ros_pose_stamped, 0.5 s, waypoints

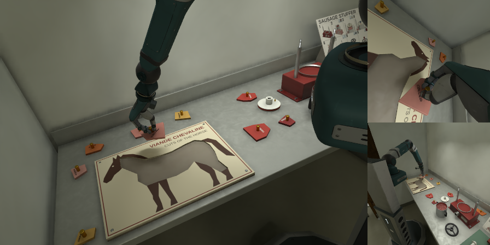R 664 45 132, -19 -27 -94, 87 40 -29, 5, tips 16 35 124, 23 54 125, 6 56 125. Base. Camera 132 556 637, 49 -66 -57, -85 -51 -14
pose: {position: {x: 0.6637, y: 0.0451, z: 0.1320}, orientation: {x: -0.522, y: -0.837, z: 0.166, w: 0.010}}
gripper: {position: 0.0047}
thumb: {thumb_x: 0.0160, thumb_y: 0.0353, thumb_z: 0.1236}
index: {index_x: 0.0233, index_y: 0.0537, index_z: 0.1247}
middle: {middle_x: 0.0060, middle_y: 0.0562, middle_z: 0.1248}
base: {forward: 0.0000, left: 0.0000, turn_left: 0.000}

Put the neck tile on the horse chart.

pose: {position: {x: 0.7025, y: 0.1301, z: 0.0816}, orientation: {x: -0.673, y: -0.739, z: 0.009, w: 0.042}}
gripper: {position: 0.0000}
thumb: {thumb_x: 0.0150, thumb_y: 0.0403, thumb_z: 0.1226}
index: {index_x: 0.0232, index_y: 0.0518, index_z: 0.1240}
middle: {middle_x: 0.0058, middle_y: 0.0526, middle_z: 0.1232}
base: {forward: 0.0002, left: 0.0000, turn_left: 0.000}
